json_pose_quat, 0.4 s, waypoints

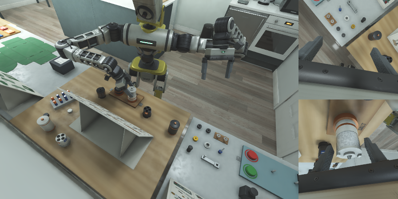R 327 -35 90, -10 49 -87, -98 -21 0, 70. L 337 373 303, 45 16 -88, 34 -94 0, 110. Base. Camera 901 140 704, -65 -7 -75, -19 98 7
{"right": {"position": [0.327, -0.035, 0.090], "rotation": [0.164, -0.751, 0.608, 0.198], "gripper": 0.070}, "left": {"position": [0.337, 0.373, 0.303], "rotation": [0.042, -0.954, -0.170, -0.244], "gripper": 0.110}, "base": [0.000, 0.000, 0.000]}

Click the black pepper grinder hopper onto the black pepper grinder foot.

{"right": {"position": [0.317, -0.065, 0.137], "rotation": [0.144, -0.781, 0.577, 0.191]}, "left": {"position": [0.337, 0.373, 0.304]}}
